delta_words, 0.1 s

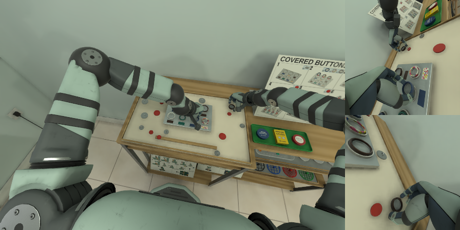R 323 597 443, 0 100 0, -24 0 97, 27, tips 13 12 105, 12 67 106, 6 36 62, -8 34 55. L 112 565 346, 1 100 -1, -72 0 -70, 15, tips 13 -20 104, 13 -59 105, 6 -37 54, -8 -34 49. Base. Head 10 57. Camera 623, 0 84 54, 100 0 0

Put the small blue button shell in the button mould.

R right 0 open 1t500500500i500501500m500501499r500500499 L left 5 down 8 away 11 ccw 2 close 15t501489497i501511497m500499499r500499498 B500500500
